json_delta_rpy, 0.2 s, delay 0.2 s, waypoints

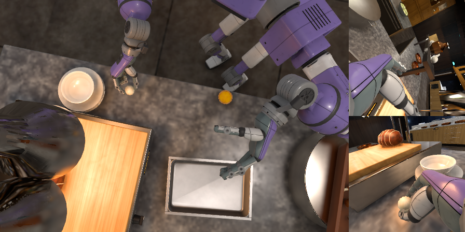R 590 -4 58, 13 67 -73, 98 -19 0, 15, tips 15 26 124, 15 69 125, 7 43 69, -10 41 61. L 482 349 435, 93 -36 1, -33 -86 39, 96, tips 15 12 123, 21 -106 124, 4 -106 125, -13 -107 122. Camera 580 304 1157, -7 -12 -99, -84 54 -1

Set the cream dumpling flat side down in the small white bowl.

{"right": {"position": {"x": 63.2, "y": -39.0, "z": 48.2}, "rotation": {"roll": -9.2, "pitch": 2.0, "yaw": -13.9}, "grip": 0.00, "thumb": {"thumb_x": 0.4, "thumb_y": 5.4, "thumb_z": -1.1}, "index": {"index_x": 0.8, "index_y": -5.4, "index_z": -1.2}, "middle": {"middle_x": -0.1, "middle_y": 0.0, "middle_z": 0.6}, "ring": {"ring_x": 0.0, "ring_y": -0.2, "ring_z": 0.6}}, "left": {"position": {"x": 0.2, "y": 0.1, "z": 0.1}}}
